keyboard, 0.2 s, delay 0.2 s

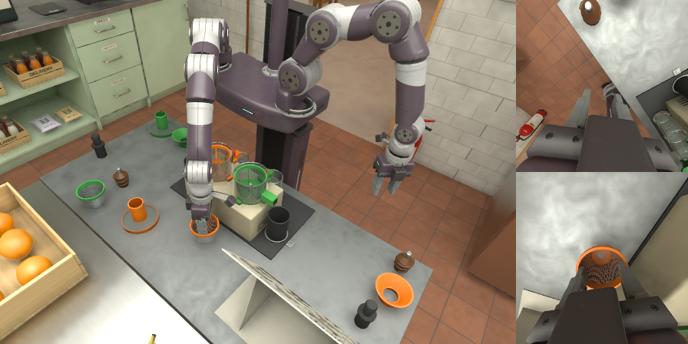R -130 827 640, 0 100 1, 4 -1 100, 58. L 414 705 694, 1 100 0, -100 0 -8, 42. Base. Camera 903, 3 68 73, 100 -4 0

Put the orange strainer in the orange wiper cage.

R> a11 r30 w5 z7
